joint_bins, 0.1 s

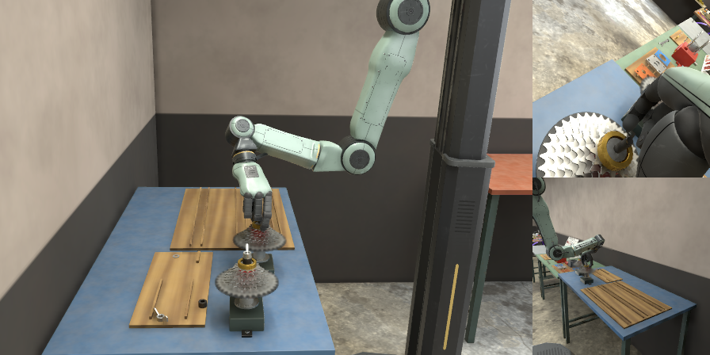R joints -11 8 99 41 -112 -88, 435 193 150, -2 3 -100, -41 91 3, 40, tips 19 15 143, 20 95 141, 8 52 90, -13 49 80. Torso joints 790. Base. Camera 297 1452 678, 9 -95 -30, -99 -10 2

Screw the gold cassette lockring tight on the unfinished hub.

128 129 125 128 127 124 77 129 130 125 129 127 125 128 128 128 128 128 128 128 128 128 128
